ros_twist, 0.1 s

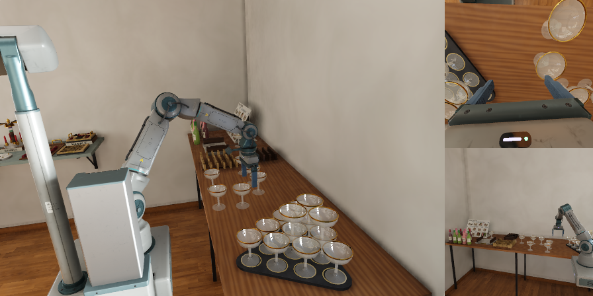R 295 -496 185, 0 0 -100, 99 10 1, 110. Base. Camera -855 -195 729, 94 -15 -31, -18 -98 -6

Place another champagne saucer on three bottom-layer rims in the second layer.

twist: {linear: {x: 0.223, y: 0.033, z: -0.080}, angular: {x: 0.00, y: -0.01, z: 0.04}}
gripper: {position: 0.110}
cmd_vel: {linear: {x: 0.000, y: 0.000}, angular: {z: 0.00}}
